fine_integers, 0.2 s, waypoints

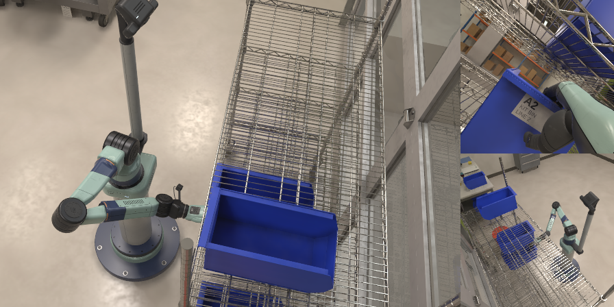R 170 441 820, -2 69 -73, -2 73 69, 42, tips 15 18 124, 21 77 126, 4 74 125, -12 74 122, -28 75 109. Camera 1064 493 2630, -56 -3 -83, -18 98 9
16975,44140,82047,431,-29087,-11591,4213,1527,1801,12431,2084,7672,12569,419,7354,12525,-1233,7360,12176,-2770,7466,10918

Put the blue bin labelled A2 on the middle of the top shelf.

16982,44119,82017,389,-29063,-11594,3377,1527,2201,12431,2084,7070,12569,419,6854,12525,-1233,6860,12176,-2766,7508,10918
